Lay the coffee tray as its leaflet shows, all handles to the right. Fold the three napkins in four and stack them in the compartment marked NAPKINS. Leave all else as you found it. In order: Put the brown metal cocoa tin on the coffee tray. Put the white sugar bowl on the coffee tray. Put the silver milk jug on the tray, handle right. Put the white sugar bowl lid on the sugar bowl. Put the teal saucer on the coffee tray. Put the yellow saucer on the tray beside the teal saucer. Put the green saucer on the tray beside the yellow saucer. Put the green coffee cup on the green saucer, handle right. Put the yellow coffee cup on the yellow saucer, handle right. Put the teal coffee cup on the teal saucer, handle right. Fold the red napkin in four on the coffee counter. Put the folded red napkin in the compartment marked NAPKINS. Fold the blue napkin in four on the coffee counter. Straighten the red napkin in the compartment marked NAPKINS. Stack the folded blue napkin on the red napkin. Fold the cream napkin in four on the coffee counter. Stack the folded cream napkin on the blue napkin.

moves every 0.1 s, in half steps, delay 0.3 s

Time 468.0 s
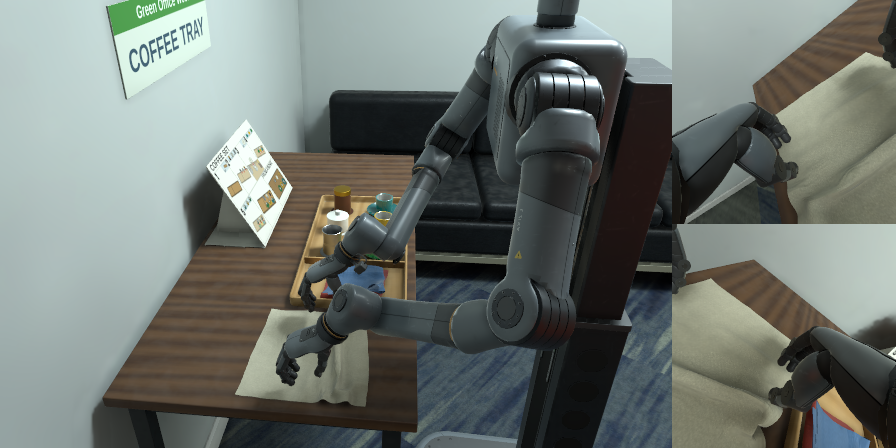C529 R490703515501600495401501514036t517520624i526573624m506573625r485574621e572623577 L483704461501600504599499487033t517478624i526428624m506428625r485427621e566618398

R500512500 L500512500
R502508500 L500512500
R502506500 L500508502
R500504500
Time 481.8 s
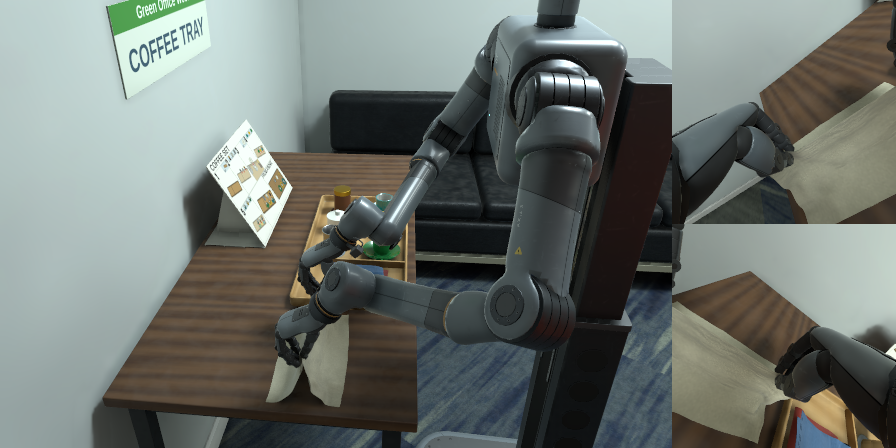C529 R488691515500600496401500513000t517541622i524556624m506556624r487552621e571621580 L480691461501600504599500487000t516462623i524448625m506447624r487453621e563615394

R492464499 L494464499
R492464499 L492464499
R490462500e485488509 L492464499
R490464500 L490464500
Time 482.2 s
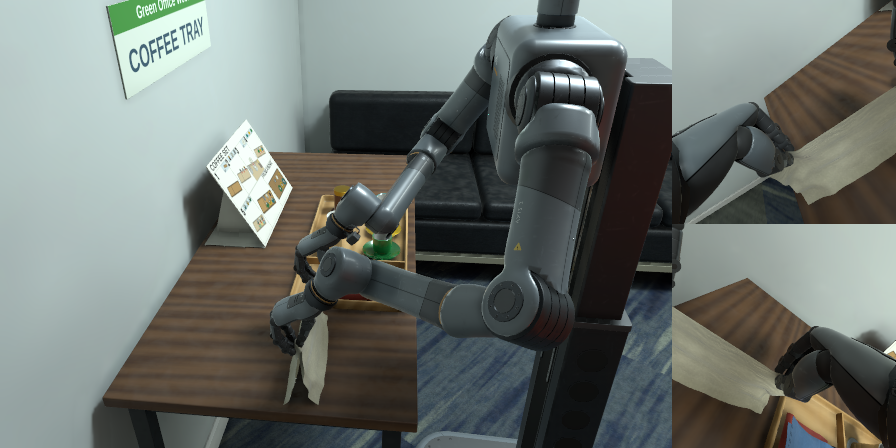C529 R486683515499600496401500513000t517541622i524556624m506556624r487552621e570620581 L478683461501600504599500487000t516462623i524448625m506447624r487453621e562612392

R486468500 L486466500
R480470501 L482470501
R474476500 L476476500
R468484501 L468484501
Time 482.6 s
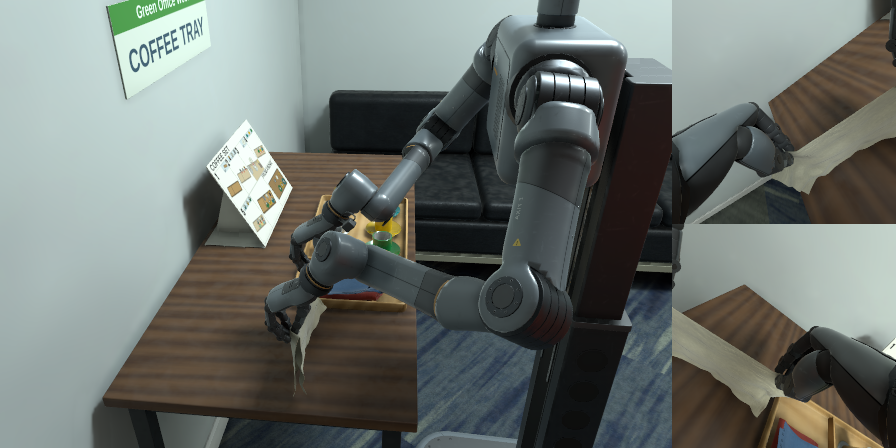C529 R484675514499600496401500513000t517541622i524556624m506556624r487552621e567618583 L476675461501600504599500487000t516462623i524448625m506447624r487453621e560609390

R466494502 L466494502e471494509
R466498502 L466498502
R472500503 L472500501
R478498502 L480500503
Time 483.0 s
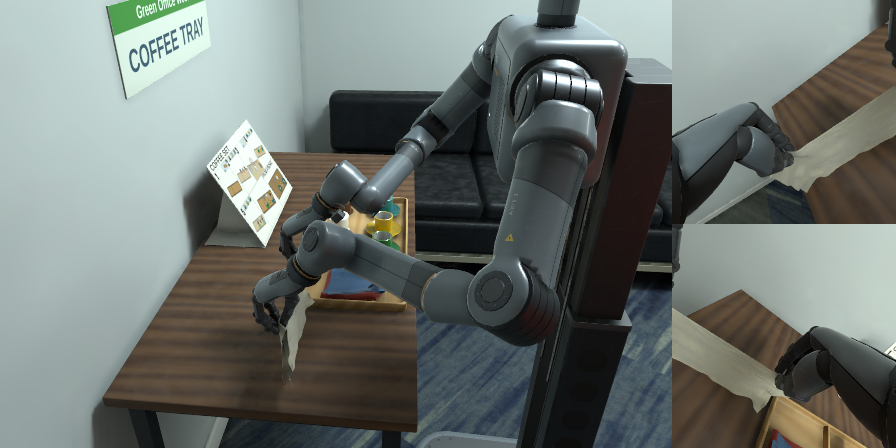C529 R478670515500600496401500513000t517541621i524556624m506556624r487552621e563616582 L470670461501600504599500487000t516462623i524448625m506447624r487453621e556608390

L490498502
R498500500
hold
hold
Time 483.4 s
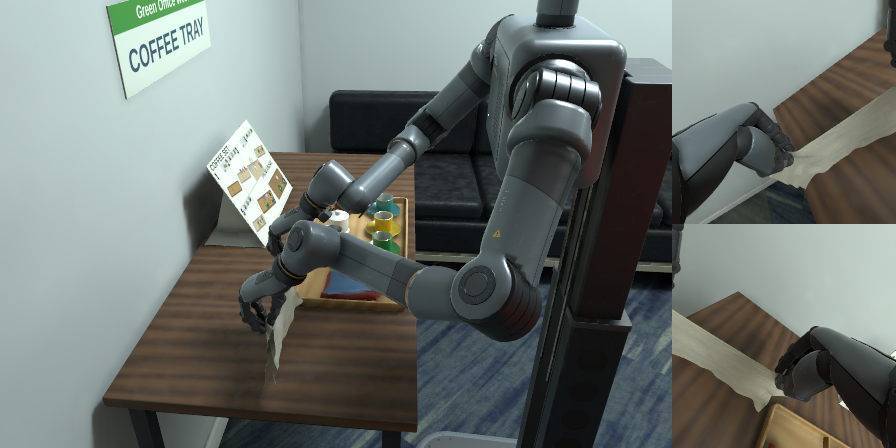C529 R472670515500600496401500513000t517541621i524556624m506556624r487552621e560615580 L465670462501600504599499487000t516462623i524448625m506447624r487453621e551607392

hold
hold
hold
hold
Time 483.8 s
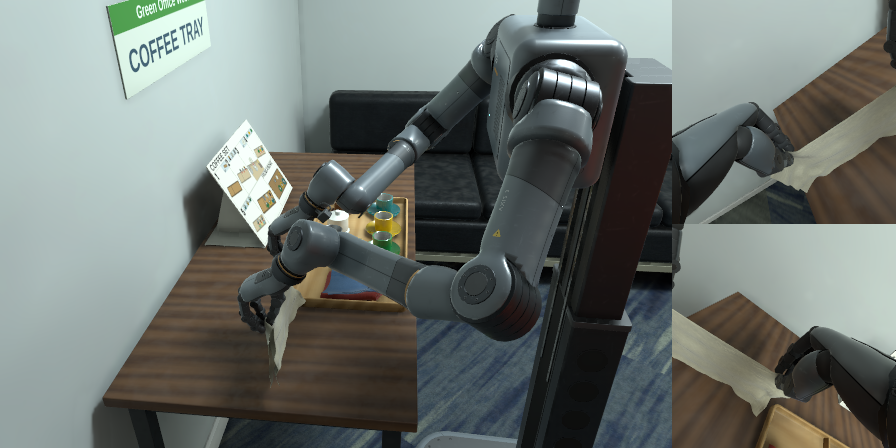C529 R472670515500600496401500513000t517541621i524556624m506556624r487552621e559615579 L464670462501600504599500487000t516462623i524448625m506447624r487453621e551607393

hold
hold
hold
hold
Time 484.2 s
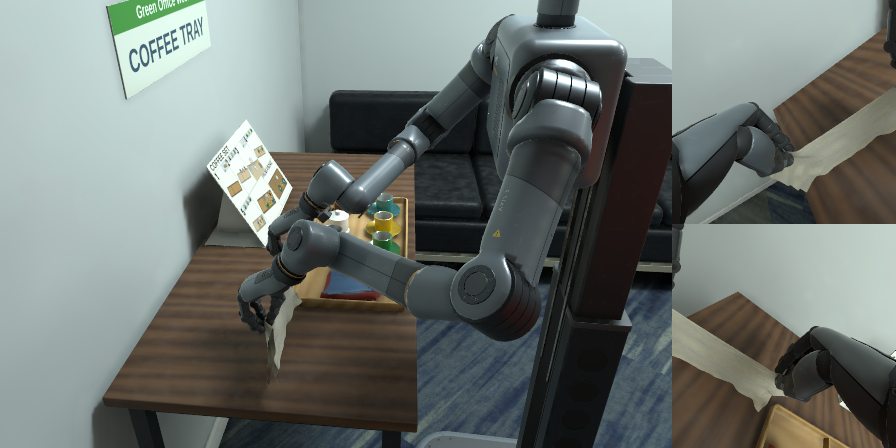C529 R472670515500600496401500513000t517541621i524556624m506556624r487552621e559615579 L464670462501600504599500487000t516462623i524448625m506447624r487453621e551607393

hold
hold
hold
hold
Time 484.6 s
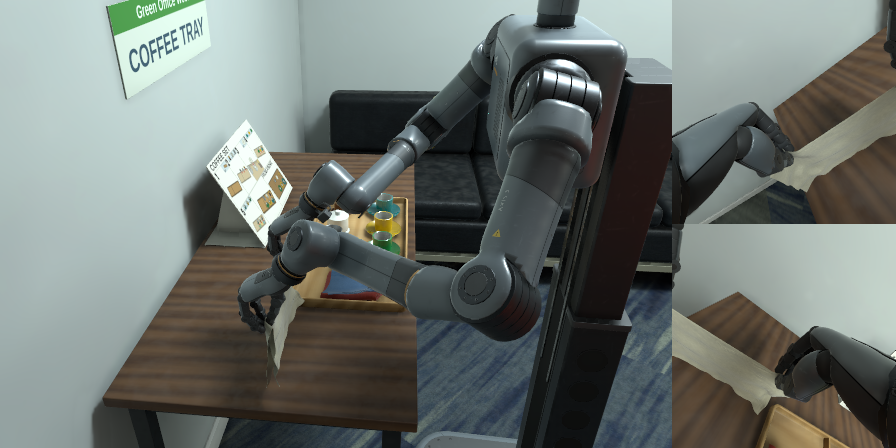C529 R472670515500600496401500513000t517541621i524556624m506556624r487552621e559615579 L464670462501600504599500487000t516462623i524448625m506447624r487453621e551607393

hold
hold
hold
hold
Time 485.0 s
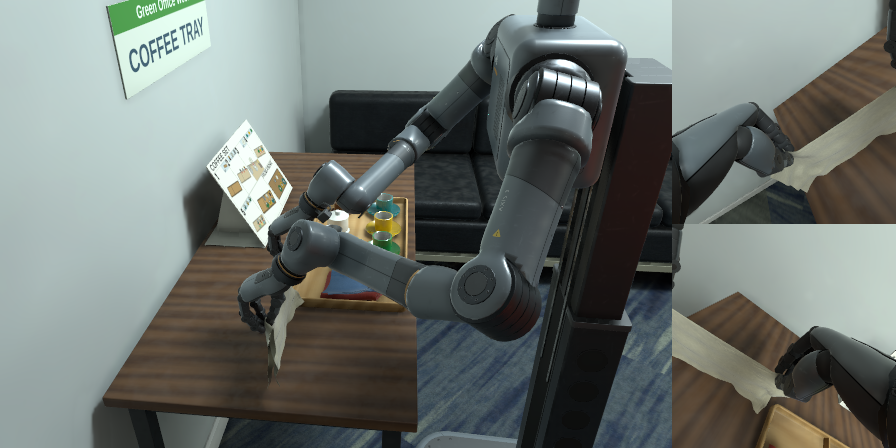C529 R472670515500600496401500513000t517541621i524556624m506556624r487552621e559615579 L464670462501600504599500487000t516462623i524448625m506447624r487453621e551607393

hold
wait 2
R502504502 L504506499
R506510501 L506512499
R510518500 L510520498
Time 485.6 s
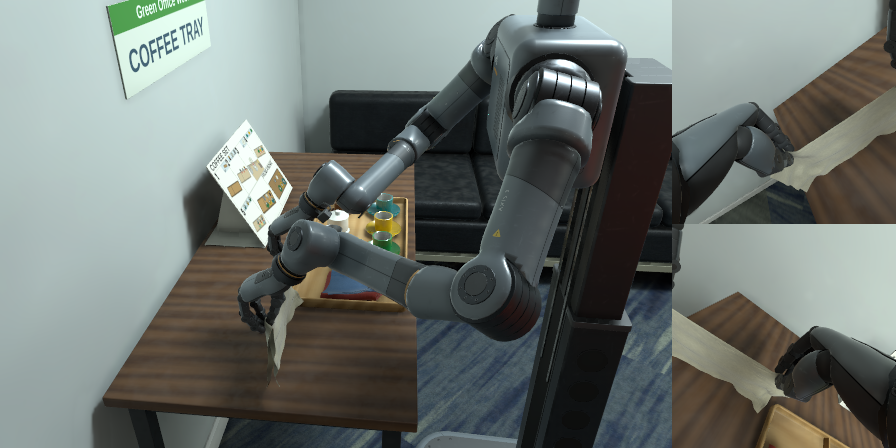C529 R472670515500600496401500513000t517541621i524556624m506556624r487552621e559615579 L464670462501600504599500487000t516462623i524448625m506447624r487453621e551607393

R514524498 L514526498
R516530497 L516532497
R518532499e509504503 L518532497
R520530499 L520530497
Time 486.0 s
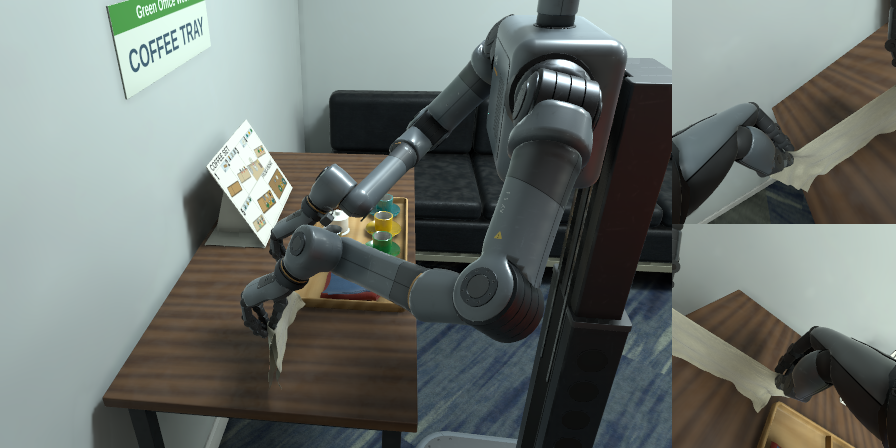C529 R473673515500600496401500513000t517541621i524556624m506556624r487552621e560616579 L466673462501600504599500487000t516462623i524448625m506447624r487453621e552608393

R520524499 L522526498
R522520498 L520520497
R520512499 L522514496
R522508498 L522508496
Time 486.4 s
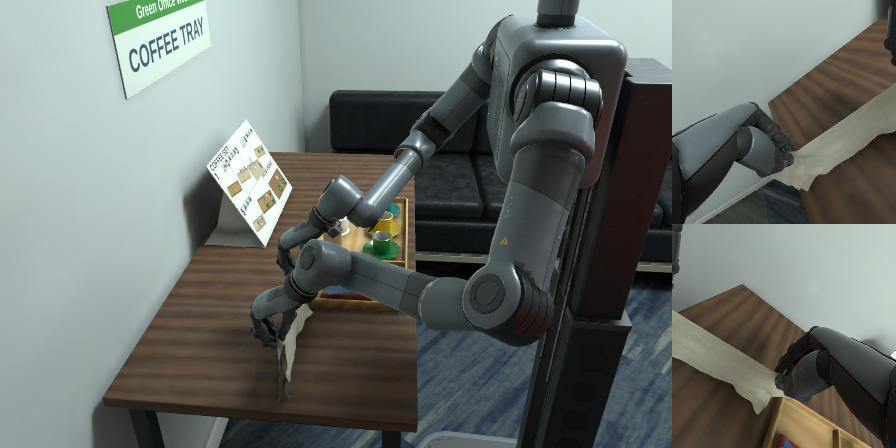C529 R477680514500600496401500513000t517541621i524556624m506556624r487552621e563617579 L470680461501600504599500487000t516462623i524448625m506447624r487453621e555610393

R524506498 L524506496
R526506498 L526504496
R530506497 L528504495
R530502497 L530504495
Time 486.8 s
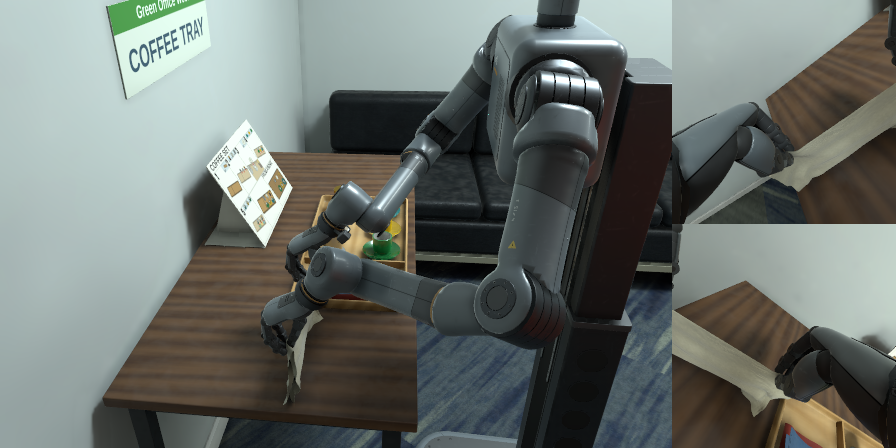C529 R482682514499600496401500513000t517541621i524556624m506556624r487552621e566619580 L475683460501600504599500487000t516462623i524448625m506447624r487453621e559612393

R530504497 L530504495
R528504497 L528504495e516494489
R528506497 L528506495e516494489
R526506498 L526508496e517496491
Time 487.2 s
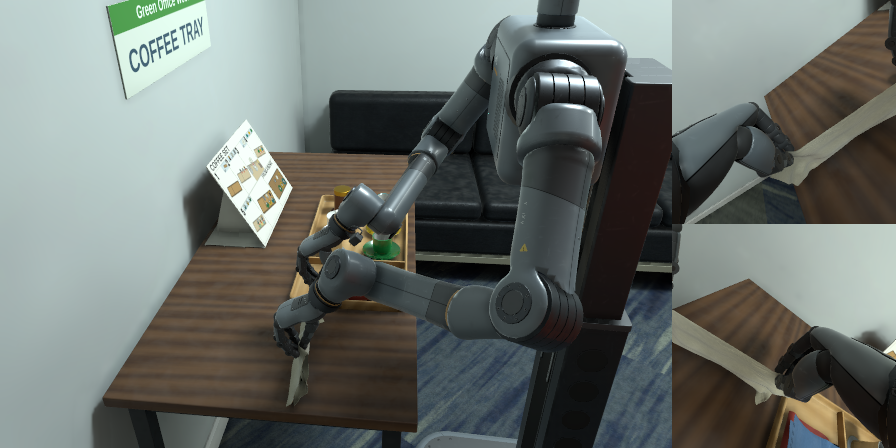C529 R488683513499600496401500513000t517541622i524556624m506556624r487552621e570620581 L481684460501600504599500487000t516462623i524448625m506447624r487453621e564611391

R524506498 L526508496
R524508498 L524508496
R524510496 L524510496
R524512496 L522512496
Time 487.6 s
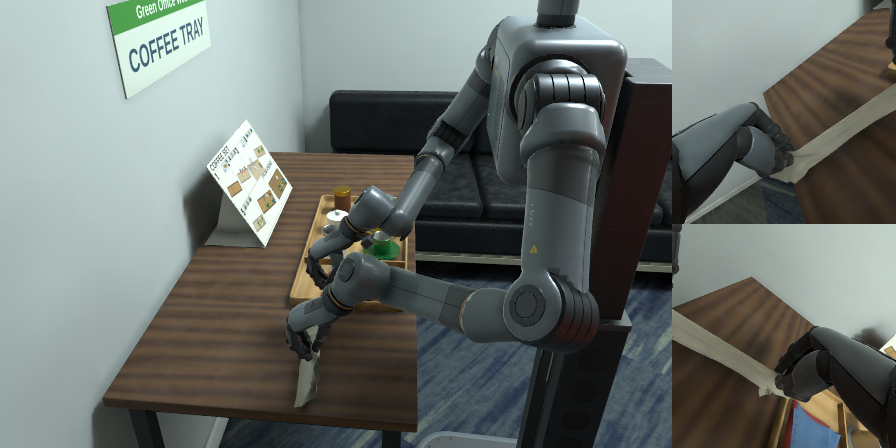C529 R494685512499600496401500513000t517541622i524556624m506556624r487552621e574621582 L487685459501600504599500487000t516462623i524448625m506447624r487453621e568611389

R522512498e509500505 L522512496
R520514499 L522514496
R520516499 L522516496
R522518498 L522518496
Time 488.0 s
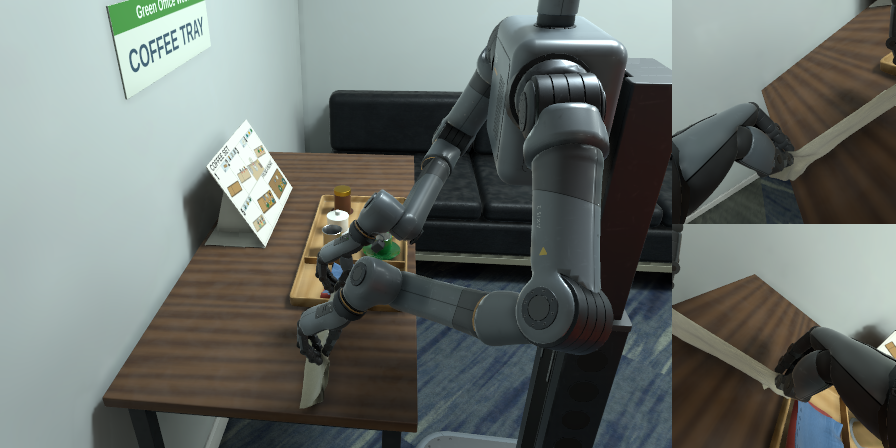C529 R500687511500600496401500513000t517541622i524556624m506556624r487552621e577622582 L492688458501600504599500487000t516462623i524448625m506447624r487453621e572611388

R524518498 L522518496
R524520498 L524520496
R522522498 L524522496
R524524498 L524524496
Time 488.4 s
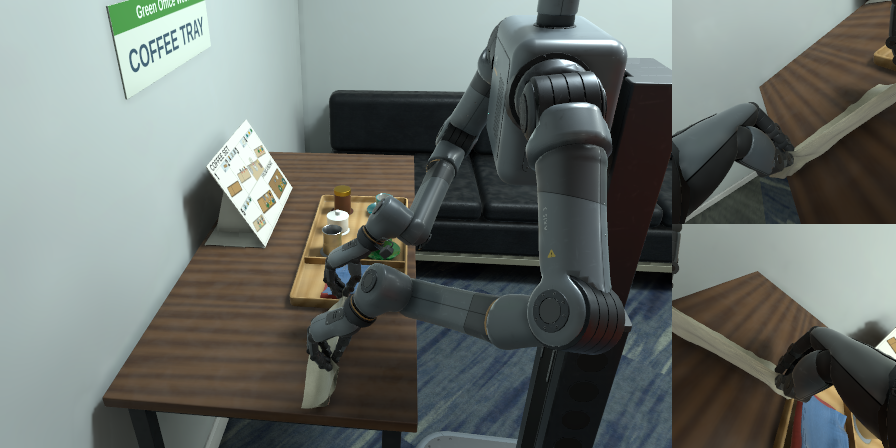C529 R504691511500600496401500513000t517541622i524556624m506556624r487552621e579623582 L497691457501600504599500487000t516462623i524448625m506447624r487453621e576611388

R524524498 L524524496
R524524498 L524526496
R524526498 L522526496
R522526498e508502499 L522524496
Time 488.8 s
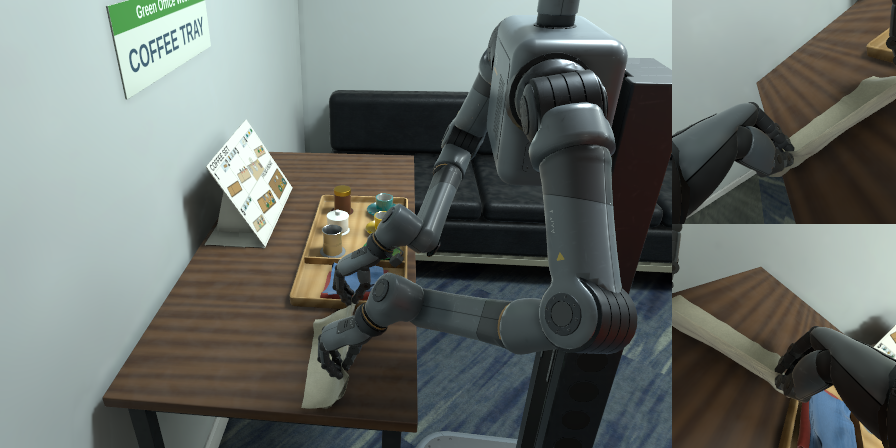C529 R509696510500600496401500513000t517541622i524556624m506556624r487552621e583624582 L502696457501600504599500486000t516462623i524448625m506447624r487453621e580612389

R522524496e506502499 L522524496
R520522499 L520524497
R520524499 L519524495
R518522497 L518520497
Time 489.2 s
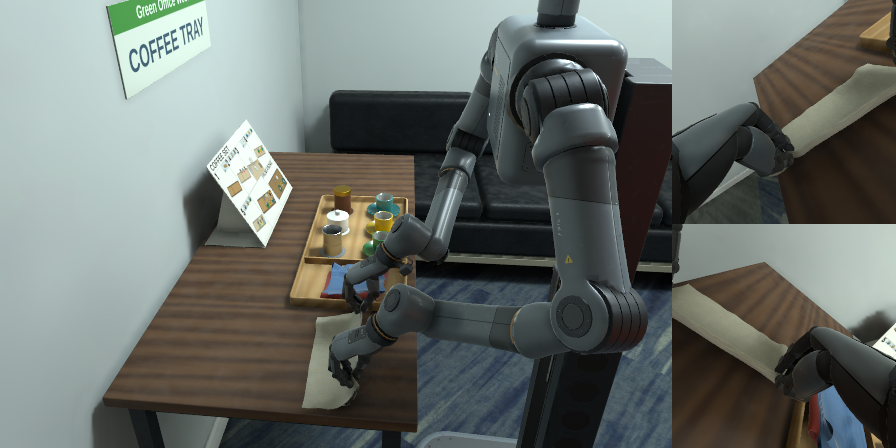C529 R515701510500600496401500513000t517541622i524556624m506556624r487552621e585625581 L507702456501600504599499486000t516462623i524448625m506447624r487453621e584614390

R516520499 L516518497e509502505
R514516500 L513518496e507502503
R512516500 L512516498e509504505
R510514500 L510514498e509504505
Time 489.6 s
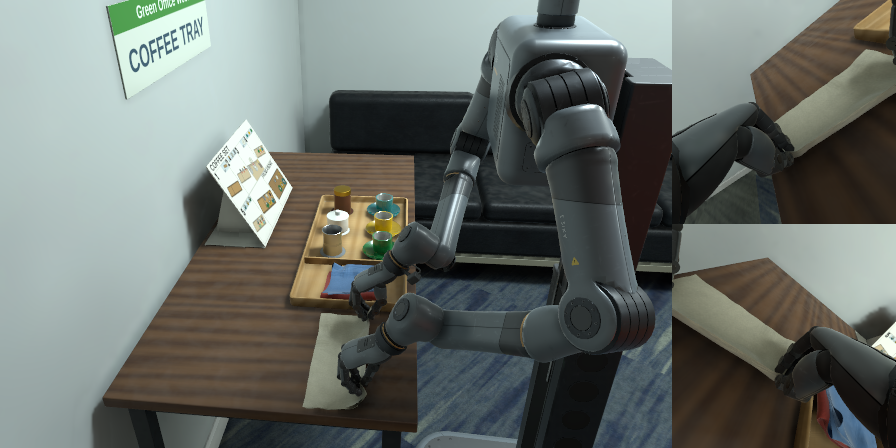C529 R519706509500600496401500513000t517541622i524556624m506556624r487552621e588626580 L512706455501600504599499486000t516462623i524448625m506447624r487453621e588615392

R508510501 L508510499500500502500e507502505
R506508499 L506508499
R504506499
L500502498
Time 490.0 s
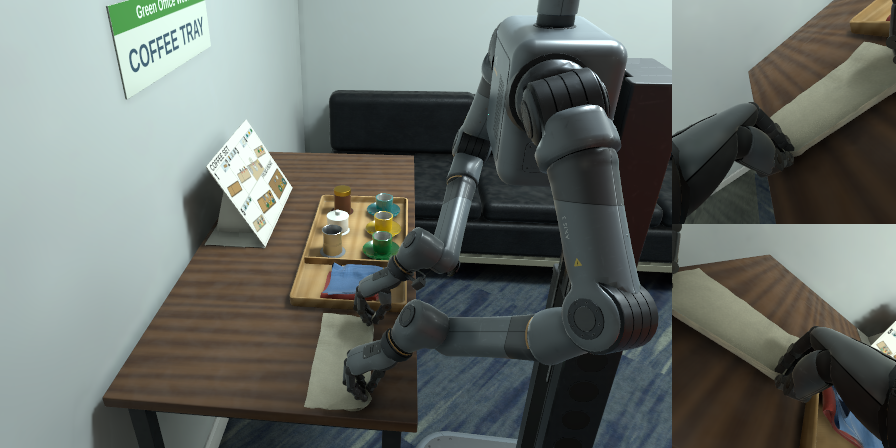C529 R521709509500600496401500513000t517541622i524556624m506556624r487552621e589627579 L514710455501600504599500486000t516462623i524448625m506447624r487453621e589616393

hold
hold
hold
Rt500502499i500498499m500501500r500502500 Lt502493498i500505498m500501500r500498500
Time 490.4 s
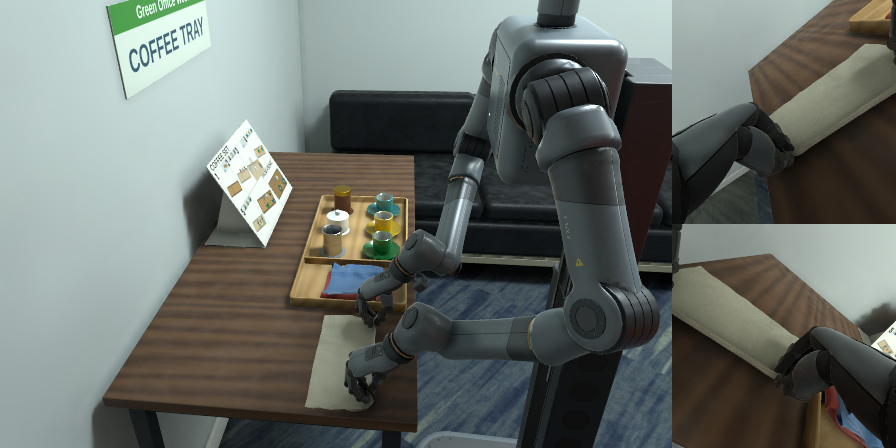C529 R522710509500600496401500513000t517541622i524556624m506556624r487552621e589627578 L515711455500600504599500486000t516462623i524448625m506447624r487453621e590616394

Rt500494501i500505500m500506501r499508500 Lt501502499i500495500m500494500r499489501
Rt499486502i501512501m500512501r499510500 Lt501511500i501485501m500486500r499484501
Rt499483502i501514501m500512501r499513500 Lt501515501i502483501m500484501r498483500
Rr499511500 Li501486500m500489501r499490499
Rm500504500 Lr499492499
Rt500498500i500501500
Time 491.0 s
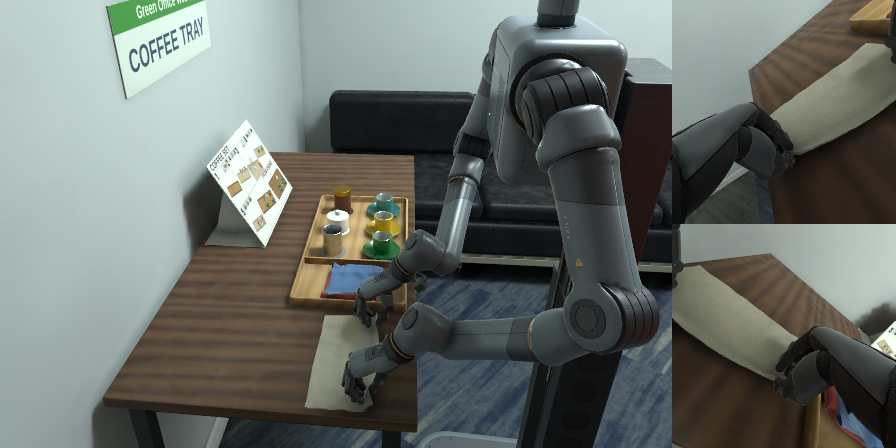C529 R522710509500600496401500513015t517532623i525563624m506564624r486561621e589627578 L515711455500600504599500486012t517467623i525440626m506438624r486440622e590616394

hold
hold
hold
hold
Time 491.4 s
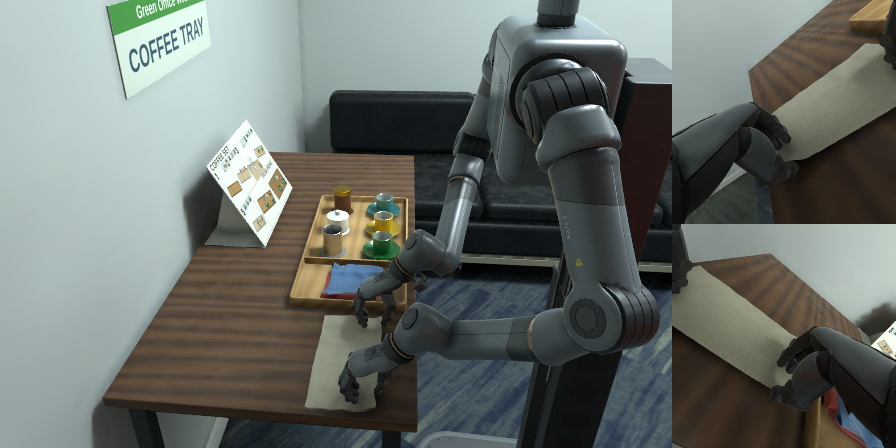C529 R522710509500600496401500513030t516523623i526570625m506570625r485570621e589627578 L515711455500600504599500486030t517477624i526430625m506430625r485430621e590616394

hold
R502498500 L502500500
R504498499 L506498499
R506500501 L506498499
R508500501 L506498499
R508498499 L506498499
R508498499 L508498499
hold
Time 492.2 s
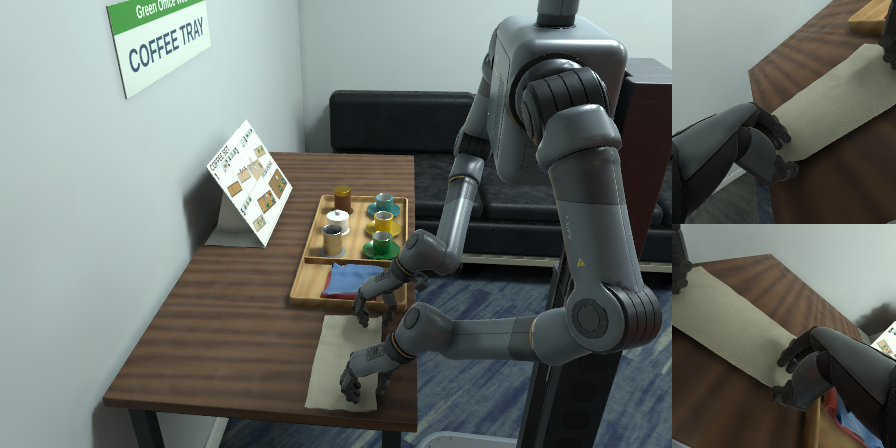C529 R523710509500600496401500513030t516523623i526570625m506570625r485570621e590627579 L515711455501600504599500486030t517477624i526430625m506430625r485430621e591616393

L502500500
hold
hold
R502488500 L502488500
